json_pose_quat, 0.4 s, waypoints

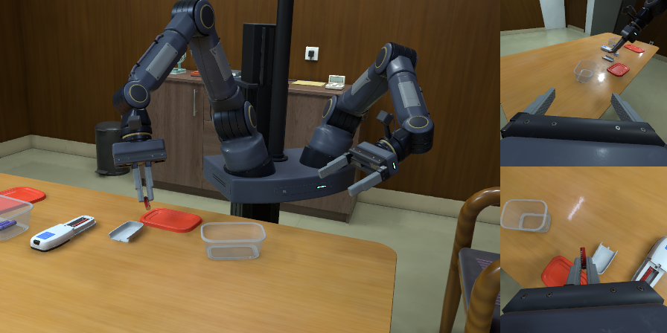R 391 -556 85, 48 1 -88, -11 -99 -7, 9. L 570 -178 140, -3 -91 -41, -100 3 0, 108. Camera 1350 -780 468, -85 42 -30, 43 90 5
{"right": {"position": [0.391, -0.556, 0.085], "rotation": [0.022, -0.967, 0.062, -0.248], "gripper": 0.009}, "left": {"position": [0.570, -0.178, 0.140], "rotation": [0.391, 0.583, -0.604, 0.377], "gripper": 0.108}}

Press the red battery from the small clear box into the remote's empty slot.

{"right": {"position": [0.336, -0.598, 0.080], "rotation": [-0.038, -0.938, 0.268, -0.216], "gripper": 0.007}}
